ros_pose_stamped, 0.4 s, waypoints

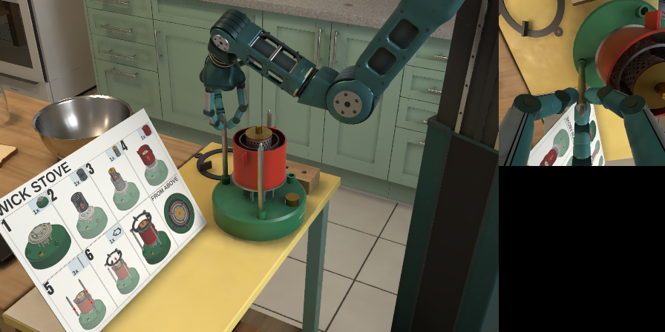R 249 -425 225, 0 0 -100, 32 95 0, 9, tips 0 -13 152, 11 6 153, -11 6 153. Base. Camera 903 501 817, -52 -67 -53, -78 62 -1
pose: {position: {x: 0.2491, y: -0.4254, z: 0.2247}, orientation: {x: 0.164, y: 0.986, z: -0.001, w: 0.001}}
gripper: {position: 0.0091}
thumb: {thumb_x: 0.0000, thumb_y: -0.0132, thumb_z: 0.1522}
index: {index_x: 0.0111, index_y: 0.0064, index_z: 0.1528}
middle: {middle_x: -0.0108, middle_y: 0.0062, middle_z: 0.1530}
base: {forward: 0.0000, left: 0.0000, turn_left: 0.000}

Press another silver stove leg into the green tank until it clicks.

pose: {position: {x: 0.2436, y: -0.4266, z: 0.2648}, orientation: {x: 0.164, y: 0.986, z: 0.000, w: 0.000}}
gripper: {position: 0.0282}
thumb: {thumb_x: 0.0000, thumb_y: -0.0233, thumb_z: 0.1523}
index: {index_x: 0.0210, index_y: 0.0124, index_z: 0.1519}
middle: {middle_x: -0.0211, middle_y: 0.0122, middle_z: 0.1521}
